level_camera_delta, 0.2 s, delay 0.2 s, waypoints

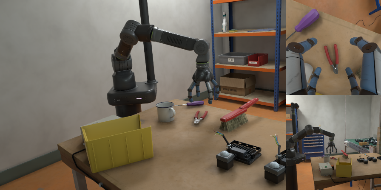R 259 415 1290, -1 100 0, 23 0 -97, 117, tips 0 -66 147, 67 0 147, 0 67 147, -66 0 147. Camera 500, -3 28 96, 99 11 0

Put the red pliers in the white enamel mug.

R484494482500485500500t500499500i500500500m499500500r500500500
